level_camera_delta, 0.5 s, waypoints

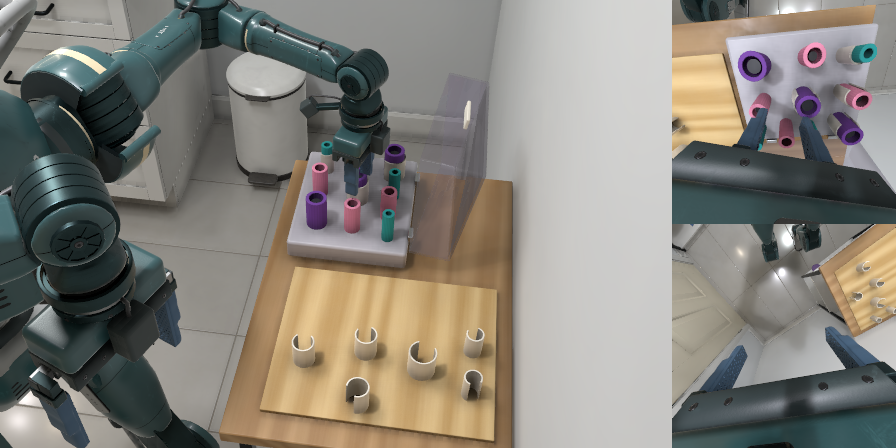R -185 598 391, 0 100 0, 52 0 85, 110. L 37 915 996, -1 100 1, 44 0 90, 46. Base. Camera 1040, 0 72 70, 100 0 0

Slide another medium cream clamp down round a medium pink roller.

R500500500 L509508405499566500500 B500500500
